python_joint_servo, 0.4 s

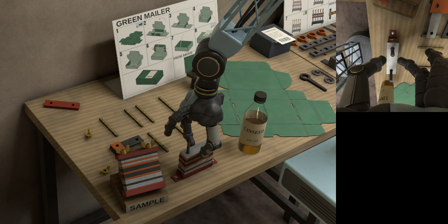R joints -34 20 6 133 -4 28 42, 414 293 91, -1 0 -100, 100 2 -1, 29, tips 0 -28 176, 30 95 176, 0 25 177, -30 97 176. Torso joints 511. Base. Camera -395 1070 1030, 62 -51 -60, -58 -81 8
arm.servo_j([-0.593, 0.344, 0.105, 2.318, -0.063, 0.486, 0.732])
arm.gripper.move(0.029)
arm.move_thumb(0.000, -0.028, 0.176)
arm.move_index(0.030, 0.095, 0.176)
arm.move_middle(0.000, 0.025, 0.177)
arm.move_ring(-0.030, 0.097, 0.176)
torso.move(0.511)
base.move(0.000, 0.000, 0.000)

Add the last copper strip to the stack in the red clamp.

arm.servo_j([-0.594, 0.322, 0.104, 2.315, -0.055, 0.510, 0.742])
arm.gripper.move(0.035)
arm.move_thumb(0.000, -0.031, 0.176)
arm.move_index(0.030, 0.112, 0.166)
arm.move_middle(0.000, 0.027, 0.177)
arm.move_ring(-0.030, 0.115, 0.165)
